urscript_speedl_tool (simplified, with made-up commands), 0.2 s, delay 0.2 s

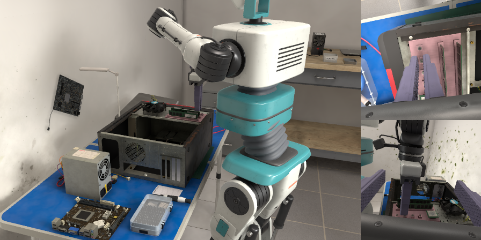R 120 385 1604, -49 0 -87, -87 0 49, 128. L 85 537 1475, 0 100 0, -33 0 -94, 10. Base. Camera 739, 0 38 93, 100 -1 0

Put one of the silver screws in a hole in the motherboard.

right: speedl(in_tool([0.000, 0.000, 0.000, 0.00, 0.00, 0.00]), a=5)
right: rq_move(0)
left: speedl(in_tool([-0.002, 0.000, 0.003, 0.00, 0.00, 0.00]), a=5)
left: rq_move(236)
set_base([0.000, 0.000, 0.00])
